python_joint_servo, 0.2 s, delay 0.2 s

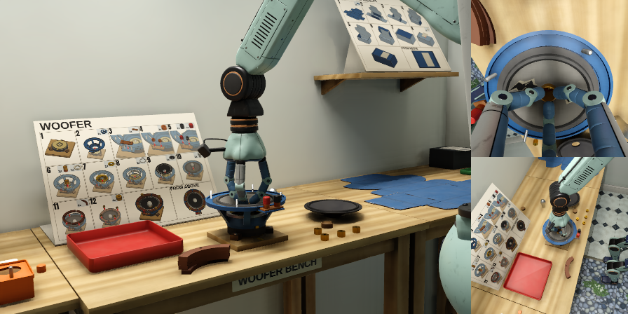R joints -16 36 101 -4 36 68, 474 144 86, 1 0 -100, 66 -75 0, 16, tips 0 -17 143, 14 7 144, -14 7 143. Torso joints 280. Base. Camera -349 746 321, 81 -57 -14, -58 -82 -3
arm.servo_j([-0.284, 0.622, 1.763, -0.066, 0.625, 1.189])
arm.gripper.move(0.016)
arm.move_thumb(0.000, -0.017, 0.143)
arm.move_index(0.014, 0.007, 0.144)
arm.move_middle(-0.014, 0.007, 0.143)
torso.move(0.280)
base.move(0.000, 0.000, 0.000)

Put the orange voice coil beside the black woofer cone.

arm.servo_j([-0.285, 0.571, 1.764, -0.061, 0.675, 1.185])
arm.gripper.move(0.001)
arm.move_thumb(0.000, -0.013, 0.142)
arm.move_index(0.005, 0.003, 0.139)
arm.move_middle(-0.005, 0.002, 0.138)
